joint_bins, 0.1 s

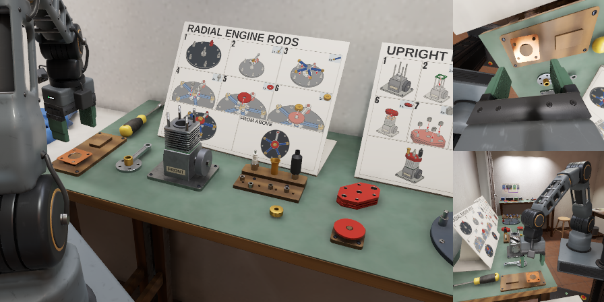R joints -59 19 108 2 52 124, 281 372 91, -1 3 -100, 92 40 1, 72. Torso joints 462. Base. Camera -5 -469 488, 57 66 -48, 76 -65 2

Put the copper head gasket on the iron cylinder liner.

127 131 130 126 123 131 196 128 128 128 128
